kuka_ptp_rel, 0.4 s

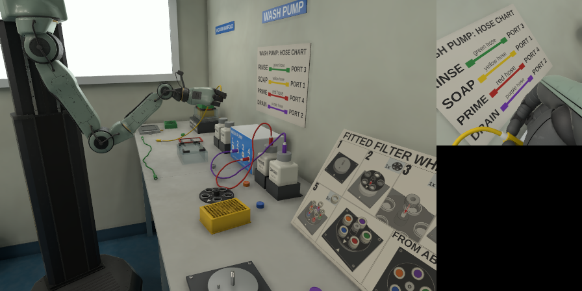R joints -68 18 113 -14 -52 87, 352 648 277, -7 95 -29, 99 10 7, 1, tips 22 41 129, 25 68 130, 8 54 75, -14 52 67. Torso joints 685. Base. Camera 1403 -246 458, -74 61 -29, 64 77 -1

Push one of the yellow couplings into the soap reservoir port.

PTP_REL {A1 -6.52, A2 2.06, A3 -15.11, A4 -21.49, A5 11.05, A6 30.85}
GRIP(0.0)
SET_thumb({thumb_x 0.1, thumb_y 1.5, thumb_z -1.6})
SET_index({index_x 0.0, index_y -1.0, index_z -1.1})
